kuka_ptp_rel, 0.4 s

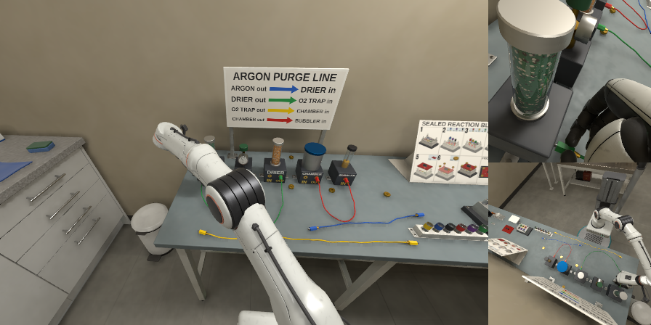R joints -42 49 53 -60 108 110, 664 387 890, 25 20 -95, -6 -97 -22, 0, tips 24 51 155, 26 79 157, 10 63 93, -14 59 83, -30 58 75. Torso joints 412. Base. Camera 27 163 1491, 79 4 -62, 6 -100 0

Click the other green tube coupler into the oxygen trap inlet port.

PTP_REL {A1 0.38, A2 1.32, A3 -2.23, A4 -0.52, A5 0.94, A6 -1.20}
SET_thumb({thumb_x 0.1, thumb_y 2.1, thumb_z -2.0})
SET_index({index_x 0.9, index_y -2.9, index_z -2.0})
SET_middle({middle_x 0.1, middle_y 0.5, middle_z -1.5})
SET_ring({ring_x -0.1, ring_y 1.2, ring_z -1.9})
SET_little({little_x -0.1, little_y 0.5, little_z -1.1})
